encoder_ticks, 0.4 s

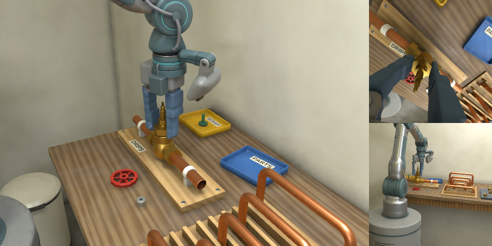R joints 8 9 112 0 59 147, 472 -61 92, 1 0 -100, 42 -91 0, 37. Torso joints 38. Camera 164 -661 458, 44 77 -46, 87 -49 0
2140,2146,3325,2051,2714,3719,37,38

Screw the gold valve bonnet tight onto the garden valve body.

2138,2148,3323,2043,2717,3722,57,38
